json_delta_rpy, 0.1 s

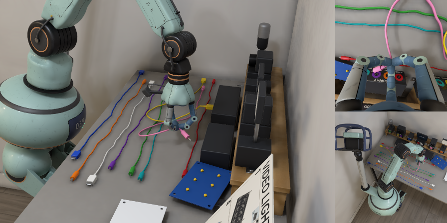R 418 -160 53, 3 -5 -100, 38 93 -3, 0, tips 0 -6 132, 7 6 133, -6 4 132. Base. Camera 602 -1222 652, -18 88 -45, 98 22 3

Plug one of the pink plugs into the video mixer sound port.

{"arm": {"position": {"x": -0.6, "y": 18.3, "z": 0.5}, "rotation": {"roll": -0.3, "pitch": -0.1, "yaw": 7.2}, "grip": 0.25}}
